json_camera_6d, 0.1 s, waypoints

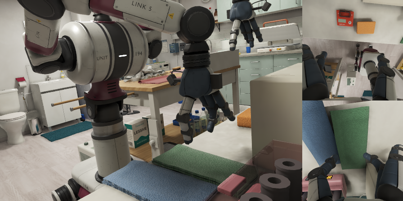R 116 69 541, 11 97 20, 74 -21 64, 64, tips 0 -47 145, 23 98 133, 0 35 147, -23 98 133. L 335 -204 851, 12 97 20, -72 22 -65, 126, tips 0 76 145, 23 -102 130, 0 -74 147, -23 -102 130. Camera 1103, -12 -97 -20
{"right": {"position": [0.116, 0.069, 0.541], "rotation": [-0.665, -0.081, 0.742, 0.739, -0.215, 0.639], "gripper": 0.064, "thumb": [0.000, -0.047, 0.145], "index": [0.023, 0.098, 0.133], "middle": [0.000, 0.035, 0.147], "ring": [-0.023, 0.098, 0.133]}, "left": {"position": [0.335, -0.204, 0.851], "rotation": [0.679, 0.069, -0.731, -0.724, 0.225, -0.652], "gripper": 0.126, "thumb": [0.000, 0.076, 0.145], "index": [0.023, -0.102, 0.130], "middle": [0.000, -0.074, 0.147], "ring": [-0.023, -0.102, 0.130]}}

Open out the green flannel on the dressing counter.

{"right": {"position": [0.138, 0.093, 0.536], "rotation": [-0.679, -0.069, 0.731, 0.724, -0.223, 0.652], "gripper": 0.054, "thumb": [0.000, -0.038, 0.145], "index": [0.023, 0.102, 0.130], "middle": [0.000, 0.033, 0.147], "ring": [-0.023, 0.102, 0.130]}, "left": {"position": [0.335, -0.205, 0.851], "rotation": [0.679, 0.069, -0.731, -0.724, 0.224, -0.652], "gripper": 0.126, "thumb": [0.000, 0.076, 0.145], "index": [0.023, -0.103, 0.129], "middle": [0.000, -0.074, 0.147], "ring": [-0.023, -0.103, 0.129]}}
